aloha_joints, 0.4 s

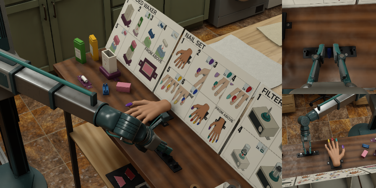R joints -27 87 151 152 39 -72 108, 729 489 45, -1 66 -75, 100 2 0, 21. Torso joints 660. Camera 1628 -145 1145, -68 40 -62, 52 86 -1
[-0.463, 1.527, 0.151, 0.152, 0.674, -1.251, 1.891, 0.22, 0.660]

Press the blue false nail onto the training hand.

[-0.462, 1.527, 0.151, 0.152, 0.674, -1.252, 1.891, 0.00, 0.660]
